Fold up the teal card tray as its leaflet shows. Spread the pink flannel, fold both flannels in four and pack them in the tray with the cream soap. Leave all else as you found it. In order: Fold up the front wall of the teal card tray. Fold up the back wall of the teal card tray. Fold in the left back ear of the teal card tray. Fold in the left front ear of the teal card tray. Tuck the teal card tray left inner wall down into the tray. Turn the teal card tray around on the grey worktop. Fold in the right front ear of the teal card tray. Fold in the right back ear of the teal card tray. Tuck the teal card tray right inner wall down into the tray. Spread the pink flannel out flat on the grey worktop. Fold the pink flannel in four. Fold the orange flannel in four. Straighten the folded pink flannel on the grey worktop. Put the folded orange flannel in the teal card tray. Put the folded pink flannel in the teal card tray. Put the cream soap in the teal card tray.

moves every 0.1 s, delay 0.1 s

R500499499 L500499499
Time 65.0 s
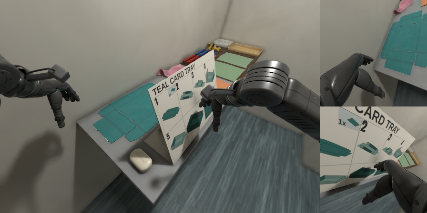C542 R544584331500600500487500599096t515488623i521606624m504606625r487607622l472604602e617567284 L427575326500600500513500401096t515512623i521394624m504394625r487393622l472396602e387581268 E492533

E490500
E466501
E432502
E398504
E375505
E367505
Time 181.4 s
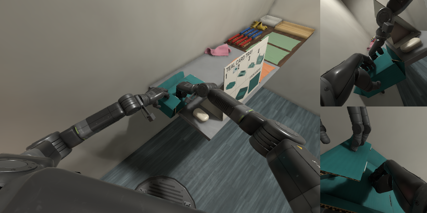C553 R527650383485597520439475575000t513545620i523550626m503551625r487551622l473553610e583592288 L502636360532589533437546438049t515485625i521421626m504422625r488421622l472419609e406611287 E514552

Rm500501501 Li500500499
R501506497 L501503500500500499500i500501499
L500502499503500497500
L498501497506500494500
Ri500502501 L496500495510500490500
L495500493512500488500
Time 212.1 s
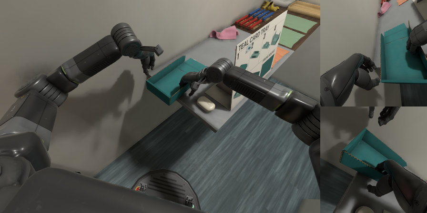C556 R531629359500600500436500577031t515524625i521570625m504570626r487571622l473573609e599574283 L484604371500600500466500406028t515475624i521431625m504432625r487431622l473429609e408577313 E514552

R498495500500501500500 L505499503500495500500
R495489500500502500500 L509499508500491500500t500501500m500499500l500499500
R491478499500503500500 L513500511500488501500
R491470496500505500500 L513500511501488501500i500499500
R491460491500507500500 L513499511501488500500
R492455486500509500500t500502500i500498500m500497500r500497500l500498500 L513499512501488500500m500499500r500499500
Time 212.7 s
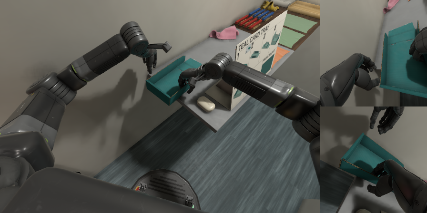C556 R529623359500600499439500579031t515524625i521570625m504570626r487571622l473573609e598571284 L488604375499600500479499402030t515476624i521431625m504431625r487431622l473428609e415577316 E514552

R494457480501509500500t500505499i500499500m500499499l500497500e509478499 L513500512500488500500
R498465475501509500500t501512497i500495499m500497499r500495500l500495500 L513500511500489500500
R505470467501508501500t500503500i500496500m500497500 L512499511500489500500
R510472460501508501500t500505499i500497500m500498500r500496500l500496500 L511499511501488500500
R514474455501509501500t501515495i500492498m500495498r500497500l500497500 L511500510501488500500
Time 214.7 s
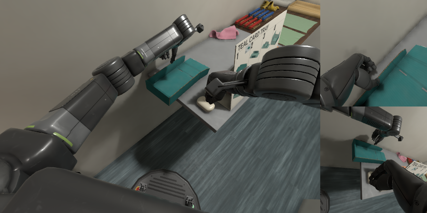C556 R539586314500600500481500598000t515544624i522552625m504551624r487551622l473553609e619552268 L509609400499600500547500412031t515476624i521430625m504430625r487430622l473428609e463569323 E514552

Rt502509496i498492497m500498499
Rt500499500i498497499m500501501
Rt500498500i500497499
R498499499 L498499499
R497499499
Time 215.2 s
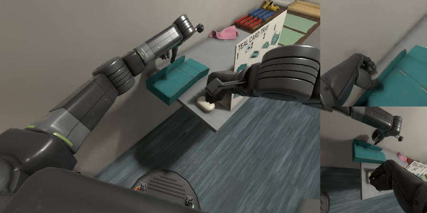C556 R539586314500600499481500598000t514544623i522552626m504552625r487551622l473553609e619552268 L510609400499600500547500412031t515476624i521430625m504430625r487430622l473428609e463569323 E514552

hold
hold
hold
Rt501502499 L497503497500499500500
L494509496500497500500r500501500
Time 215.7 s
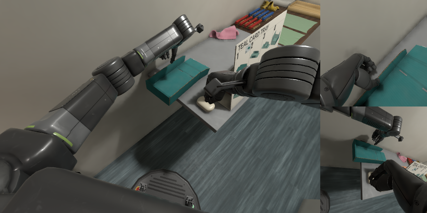C556 R539587314500600499481500598000t514543623i522552626m504552625r487551622l473553609e619552269 L509609400499600500547500412031t515476624i521430625m504430625r487430622l473428609e463570323 E514552

L491516494500496500500t501496500i500502500m500501500e494508499
R499499499 L491520494500495500500t500499500m500502500r500503500l500502500e494509499
L493522495500496500500t501495500i500502500m500501500
L497522497500497500500t501485496i500508498m500504499r500505500l500505500
L498520499t500497500i500504500m500504500
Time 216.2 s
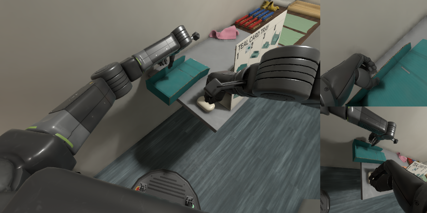C556 R539587314500600499481501598000t514543623i522552626m504552625r487551622l473553609e619552269 L506618398499600500553500415025t515472624i521433625m504431625r487432622l473430609e461574323 E514552

Ri499497499 L500519499t499499501i500503501r500505500l499505500
Rt501503500 L499515499i500501501m500504501
L499511499t500501500i500501500m500501500l500502500
L499506499t501487496i500508498m500504499
Lt500498500i500502500m500501500
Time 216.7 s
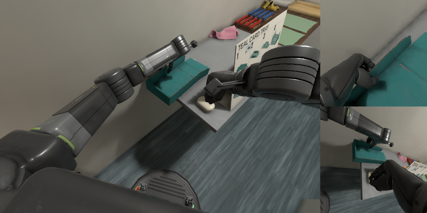C556 R539586314500600499481500598000t514543624i522552626m504552625r487551622l473553609e619552269 L506626398499600500553500415016t515468624i521438625m504437625r487438622l472436609e462577321 E514552

Lt501491498i500505499m500503500
Rt501502499 Lt501487495i499507497m500505498r500505500l500506500
Lt503474488i499514494m501509497r500506500
Lt504469483i499518492m501510496
Lt504473485i499519492l500502500
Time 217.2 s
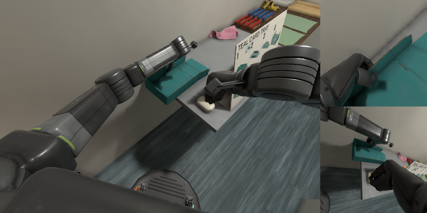C556 R539586314500600499481500598000t514543623i522552626m504552625r487551622l473553609e619552269 L506627397499600500553501415000t516456621i521443624m504444623r487443622l473441609e462578321 E514552

Li499519491m500508496r501507497l500502500
Lt504473485i498521491m500509496r501508497l500503500
Lm500509496r501506497
Lt505472484i502523490r500502499
hold
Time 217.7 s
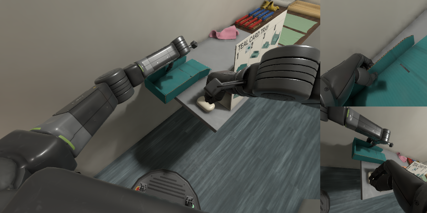C556 R539586314500600499481500598000t514543623i522552626m504552625r487551622l473553609e619552269 L506627397499600500553501415000t517456621i524444625m504445623r488447621l473444609e462578321 E514552

hold
hold
L499498499
Ri500498499 L499495499
L499491498
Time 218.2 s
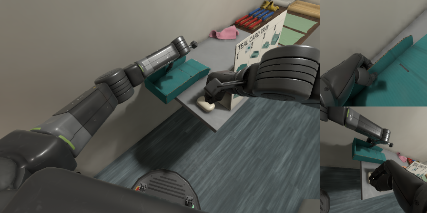C556 R539586314500600499481500598000t514543623i522552626m504552625r487551622l473553609e619552269 L506627397499600500553501415000t516456621i519443625m504445623r487447621l473444609e462578321 E514552

L498485496
L497482494t503471483i500524488m501509496r500501500l500502500
L495481492
L493481490
L490482487
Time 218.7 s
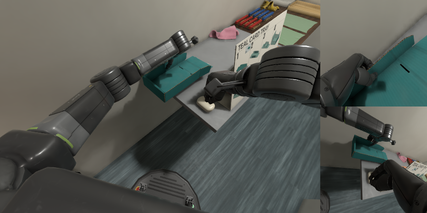C556 R539586314500600499481500598000t514543623i522552626m504552625r487551622l473553609e619552269 L505620395499600501553501415000t516456621i521444625m504445623r487447621l473446609e459577322 E514552

L488482485
L489486486
L490488488
L494494493
Ri499497499
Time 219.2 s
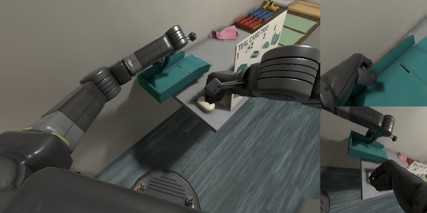C556 R539586314500600499481500598000t514543623i522552626m504552625r487551622l473553609e619552269 L501613390499600501553501415000t516456621i521444625m504445623r487447621l473446609e450578323 E514552

hold
L500499499
hold
Lt502471483m500510495
hold
L501498497500503499500e496497501
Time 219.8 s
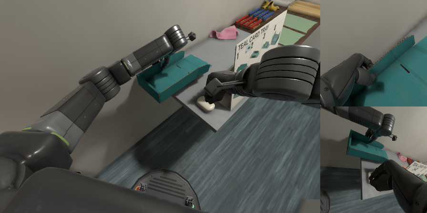C556 R539586314500600499481500598000t514543623i521552626m504552625r487551622l473553609e619552269 L500613389499600500553501415000t516456621i521444625m504445623r487447621l473446609e449578323 E514552

L502498495500508499500
L503498492500513500500
L505498489499517500500
L507498488499519500500
L507498488500519500500
